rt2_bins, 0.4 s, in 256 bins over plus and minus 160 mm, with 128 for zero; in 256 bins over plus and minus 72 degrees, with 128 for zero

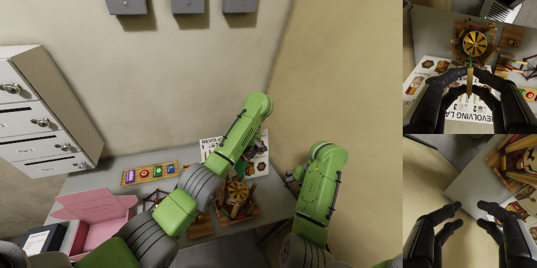R 461 -410 224, 12 -6 -99, 49 87 0, 26, tips 18 -21 147, 18 21 147, -18 20 146, -18 -21 146. L 538 -174 333, 0 1 -100, -38 93 1, 4, tips 19 10 146, 18 -10 146, -18 -11 145, -18 9 146. Base. Camera 118 -1 839, 74 2 -67, 2 -100 0

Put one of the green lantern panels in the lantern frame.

0 128 128 128 128 128 128 203 128 128 128 128 128 128 128 128 128 128 128 128 125 98 128 128 127 161 255 128 128 128 128 128 128 128 128 128 128 128 128 128 128 128
